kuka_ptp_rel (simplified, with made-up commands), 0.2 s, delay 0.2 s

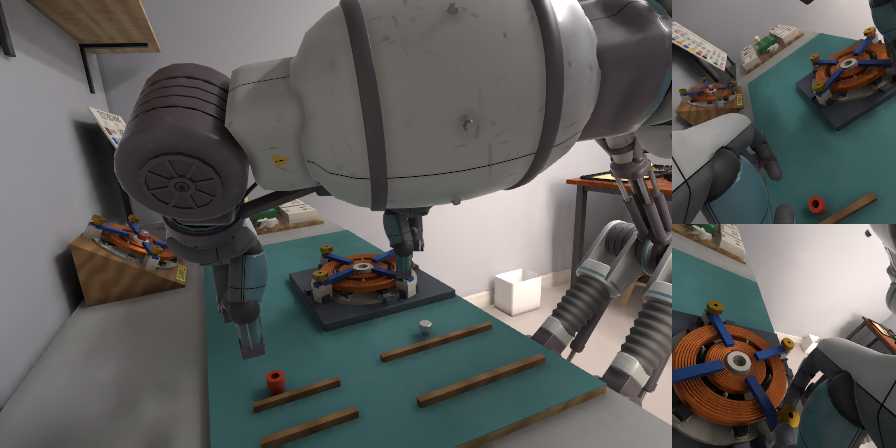R joints 133 2 -108 82 119 -111 -158, 634 98 71, -4 -3 -100, -57 -82 5, 9, tips 25 37 133, 27 77 135, 9 56 79. L joints 127 34 -101 53 134 -75 -77, 909 225 90, 0 0 -100, -1 100 0, 17, tips 24 -32 133, 26 -85 135, 9 -54 93. Torso joints 364. Base. Camera 923 626 313, -30 -92 -25, -94 33 -9

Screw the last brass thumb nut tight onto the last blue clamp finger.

R: PTP_REL {A1 -0.10, A2 -0.04, A3 -0.04, A4 -0.06, A5 -0.08, A6 0.04, A7 -0.02}
R: GRIP(0.0)
L: PTP_REL {A1 -0.02, A2 -0.02, A3 0.00, A4 -0.05, A5 0.01, A6 -0.02, A7 -0.03}
L: GRIP(17.0)
